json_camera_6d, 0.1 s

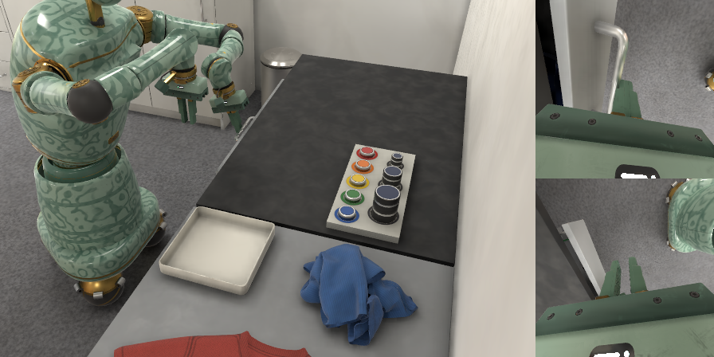R -216 -165 1364, 0 80 61, -94 -20 26, 15. L -93 -161 1600, 30 81 50, -90 5 44, 0. Base. Camera 1553, 0 -79 -61
{"right": {"position": [-0.216, -0.165, 1.364], "rotation": [-0.328, 0.573, -0.751, -0.945, -0.197, 0.263], "gripper": 0.015}, "left": {"position": [-0.093, -0.161, 1.600], "rotation": [-0.333, 0.578, -0.745, -0.895, 0.054, 0.442], "gripper": 0.000}, "base": [0.000, 0.000, 0.000]}

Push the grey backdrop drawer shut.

{"right": {"position": [-0.216, -0.164, 1.364], "rotation": [-0.328, 0.573, -0.751, -0.945, -0.197, 0.263], "gripper": 0.015}, "left": {"position": [-0.079, -0.159, 1.596], "rotation": [-0.333, 0.583, -0.741, -0.890, 0.066, 0.452], "gripper": 0.000}, "base": [0.000, 0.000, 0.000]}
